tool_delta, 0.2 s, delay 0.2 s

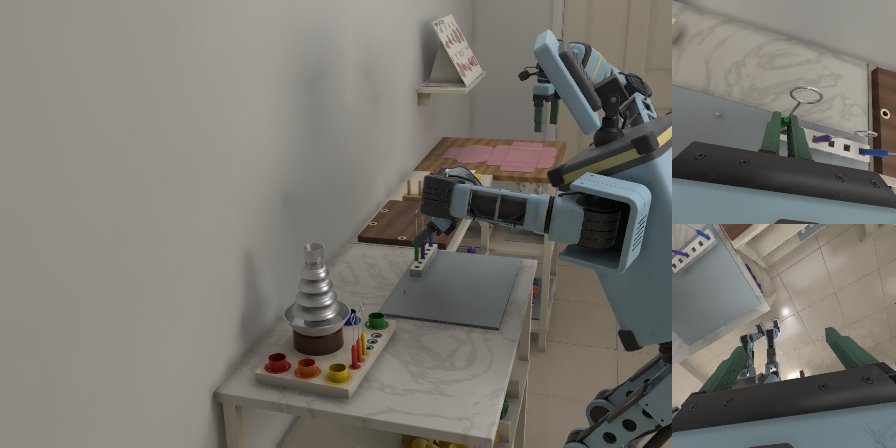R 591 480 2138, 0 100 -1, 58 1 81, 110. L 199 760 1955, -65 73 18, 28 1 96, 11. Base. Camera 1676, -1 34 94, 100 4 0

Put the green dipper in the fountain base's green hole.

R500500500 L506405498499500501497 B500500500
